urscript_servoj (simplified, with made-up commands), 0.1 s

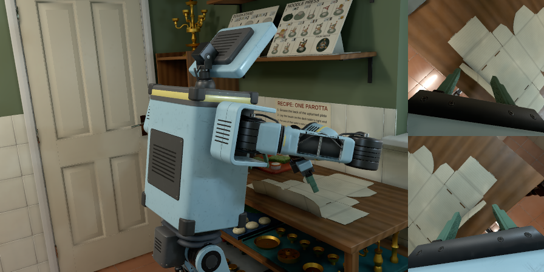R joints 85 41 -90 134 54 -99 124, 366 -168 136, 37 -13 -92, -52 -85 -9, 72. L joints 79 40 -82 132 53 -101 122, 372 151 139, 36 8 -93, 54 -83 14, 69. Torso joints 508. Base. Camera -680 -1137 650, 50 84 -21, 85 -53 -7
right: servoj([1.4859, 0.7226, -1.5720, 2.3396, 0.9349, -1.7282, 2.1564])
right: rq_move(89)
left: servoj([1.3791, 0.6915, -1.4328, 2.3055, 0.9280, -1.7548, 2.1272])
left: rq_move(94)
set_torso([0.508])
set_base([0.000, 0.000, 0.0000])

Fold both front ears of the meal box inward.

right: servoj([1.3863, 0.7518, -1.5635, 2.3780, 0.8190, -1.7642, 2.4662])
right: rq_move(92)
left: servoj([1.2941, 0.7065, -1.4723, 2.3760, 0.7805, -1.8465, 2.4694])
set_base([0.000, 0.000, 0.0003])
